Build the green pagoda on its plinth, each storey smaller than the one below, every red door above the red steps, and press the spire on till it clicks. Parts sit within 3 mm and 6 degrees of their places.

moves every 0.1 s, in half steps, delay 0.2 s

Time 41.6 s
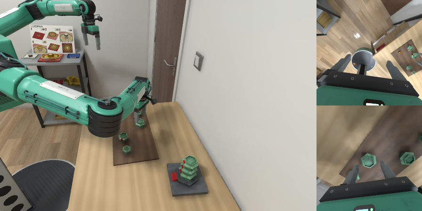C535 R490659442499600499455499411067e468589353 L406587521499600500579501439110e317544547

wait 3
R498496500
hold
R498496500
hold
hold
R496512501
R496530503
R496544503502502500500
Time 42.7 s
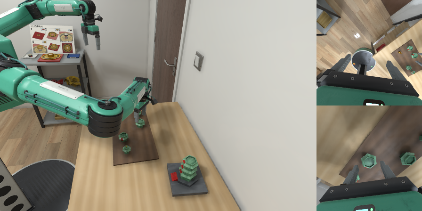C535 R490659442499600499455499410067e468590354 L406587521499600500579501439110e317544547

R496546501
R498538500
R498526500
hold
hold
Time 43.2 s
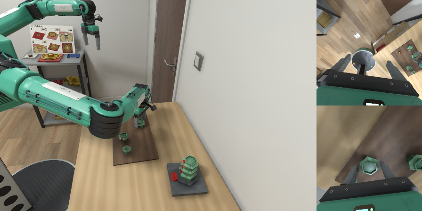C535 R490670443499600500455500411067e468593355 L406587521499600500579501439110e317544547

hold
R498498498500500498460
R498498498500500498460
R498498500500500500460
R498498500500500500490
